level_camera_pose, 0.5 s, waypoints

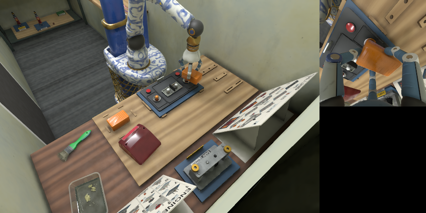R 146 691 782, -1 100 -1, 77 0 -63, 62, tips 0 -37 146, 34 20 146, -35 19 146. Base. Camera 1574, -2 79 62, 100 2 0
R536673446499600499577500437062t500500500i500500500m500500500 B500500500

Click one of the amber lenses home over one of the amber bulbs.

R532675452499600499562500421047t500512497i484491495m518492495
